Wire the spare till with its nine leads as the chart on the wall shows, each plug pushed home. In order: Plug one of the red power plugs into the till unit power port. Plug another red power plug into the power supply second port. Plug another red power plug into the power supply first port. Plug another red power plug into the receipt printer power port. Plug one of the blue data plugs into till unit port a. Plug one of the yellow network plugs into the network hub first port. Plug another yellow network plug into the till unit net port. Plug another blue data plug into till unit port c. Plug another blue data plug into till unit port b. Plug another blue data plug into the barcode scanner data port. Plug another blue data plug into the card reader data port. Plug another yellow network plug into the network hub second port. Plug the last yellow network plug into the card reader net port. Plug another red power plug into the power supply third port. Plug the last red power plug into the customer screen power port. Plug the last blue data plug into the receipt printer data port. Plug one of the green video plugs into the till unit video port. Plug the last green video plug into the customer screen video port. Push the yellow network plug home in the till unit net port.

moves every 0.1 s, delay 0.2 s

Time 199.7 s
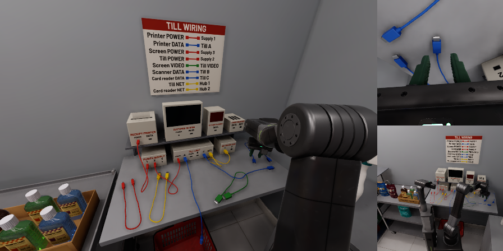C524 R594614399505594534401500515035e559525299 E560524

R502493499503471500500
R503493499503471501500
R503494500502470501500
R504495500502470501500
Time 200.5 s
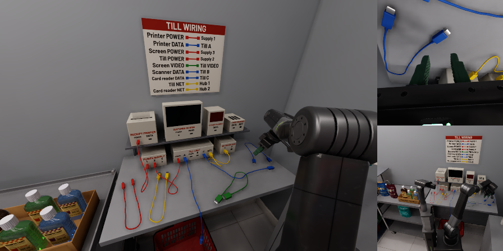C524 R597609400471591531427500432035e568529305 E560524

R506499500502471502500
R507500500501471503500
R507502500501471503500
R506504500501471503500
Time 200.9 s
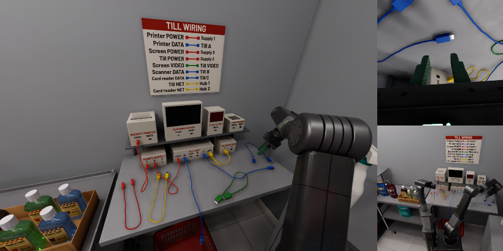C524 R600609401459589519458500409035e574534311 E560524

R505505499501472503500
R504506499500476502500
R503505499500482501500
R501503499500487501500
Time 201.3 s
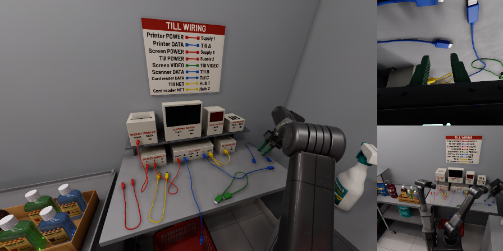C524 R602611401451587500501500400035e580544322 E560524

R500501499
hold
hold
R498499498500507499492
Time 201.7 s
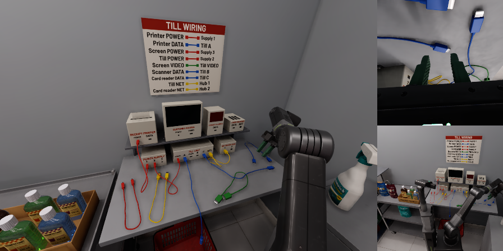C524 R603613401451587492516500401035e581550328 E560524

R496498497500514498500
R496497496501521498500
R496497496501525497500
R496497496500527496500
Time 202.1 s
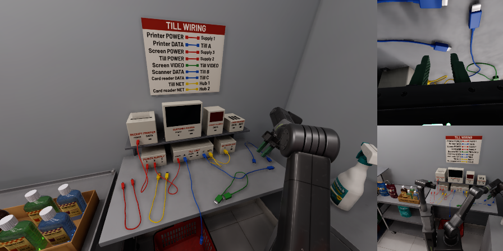C524 R602613401452588501497500400031e580544322 E560524

R496497497499528496500
R497497497499528497500
R497497497498528497500
R497497497498528497500
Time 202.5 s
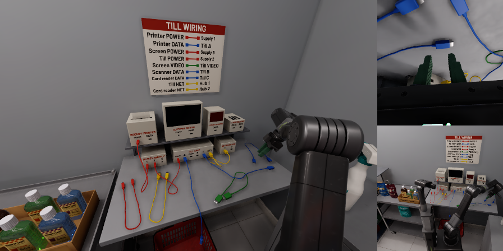C524 R600612400461590519456500410027e574535312 E560524

R497497497498528497500
R497497497498528497500
R497497497497528498500
R497497497497528498500
